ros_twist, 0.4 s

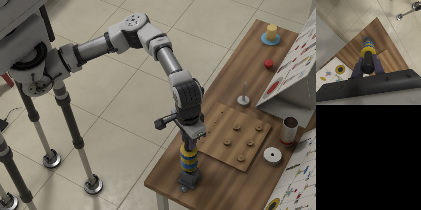R 761 111 231, 1 0 -100, -94 34 -1, 26. Camera 1259 -591 1528, -40 46 -79, 80 60 -5

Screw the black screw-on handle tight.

twist: {linear: {x: 0.001, y: 0.002, z: 0.000}, angular: {x: 0.01, y: 0.01, z: -2.00}}
gripper: {position: 0.019}
